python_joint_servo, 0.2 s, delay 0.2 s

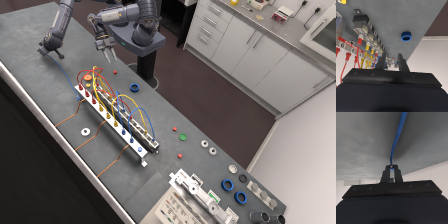R joints -15 76 0 53 -71 71 -64, 678 -168 38, 28 -65 -71, 92 40 0, 11. L joints 21 38 49 110 -82 99 -40, 443 285 187, 12 69 -71, -98 17 0, 32. Torso joints 522. Base. Camera 900 991 956, -49 -24 -84, -67 72 18
right.servo_j([-0.262, 1.324, -0.002, 0.920, -1.232, 1.244, -1.124])
right.gripper.move(0.011)
left.servo_j([0.372, 0.664, 0.858, 1.924, -1.439, 1.735, -0.694])
left.gripper.move(0.032)
torso.move(0.522)
base.move(0.000, 0.000, 0.000)

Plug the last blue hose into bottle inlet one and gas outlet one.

right.servo_j([-0.174, 1.223, -0.048, 1.042, -1.220, 1.207, -1.072])
right.gripper.move(0.000)
